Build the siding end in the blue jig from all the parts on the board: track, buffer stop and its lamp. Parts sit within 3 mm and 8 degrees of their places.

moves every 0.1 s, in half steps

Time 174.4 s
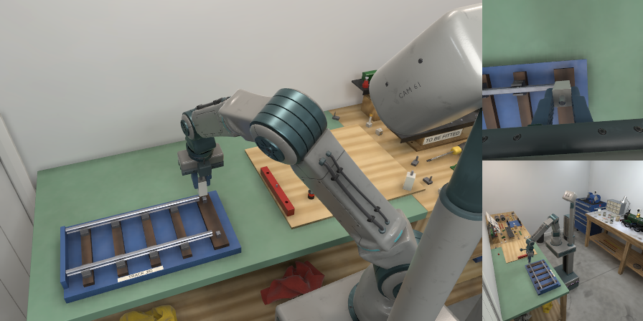C540 R473692451494598518594499534023e520594375

hold
hold
hold
R504510499
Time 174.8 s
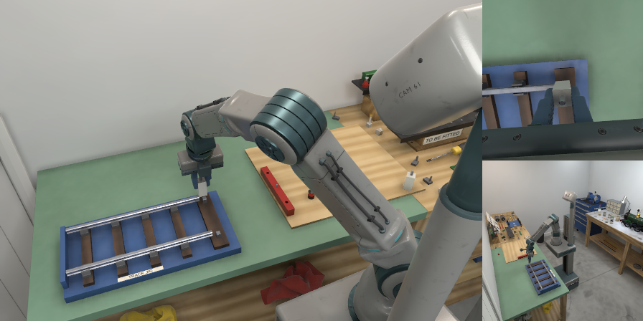C540 R473693451494598517594500535023e520594375

R508522499
R506522501500502500500
R502516502
R500516500
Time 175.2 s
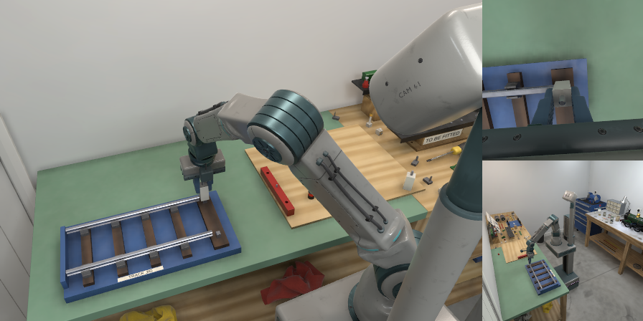C540 R474697451494598517594500534023e519595376

R500516500
R500516500
R502514500
R502508500
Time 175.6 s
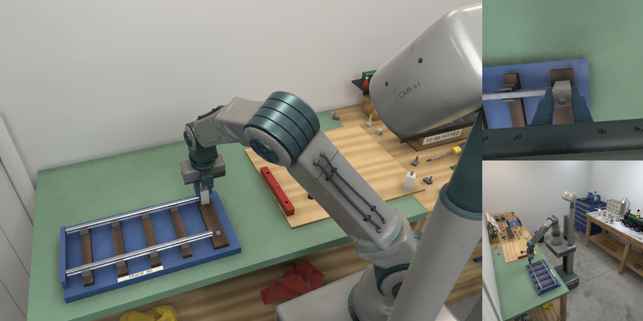C540 R474701451494598518594500534023e518596377

R500502500
hold
hold
R500500500500500500510
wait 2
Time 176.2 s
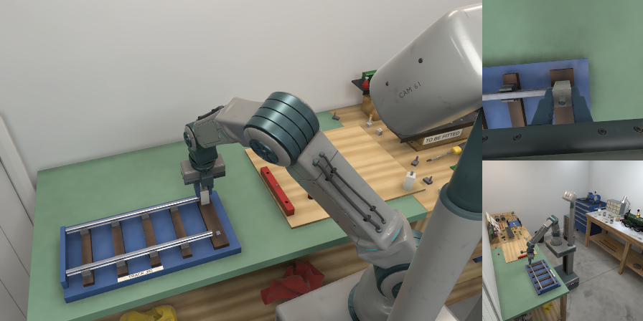C540 R474701451494598518594500534023e518596377

hold
hold
hold
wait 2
R500474500
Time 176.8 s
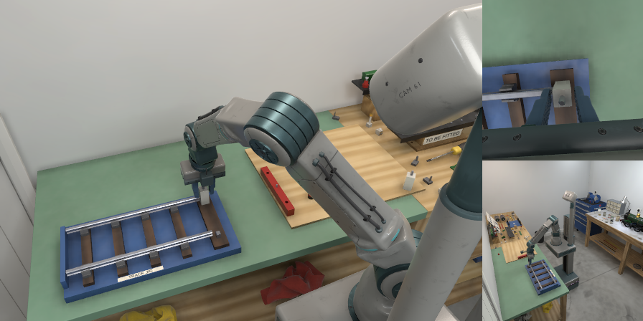C540 R474700451494598517594500534033e518596377

R504446501
R523430503500502500500
R543430505500506500503e540466482
R572452509500512500500
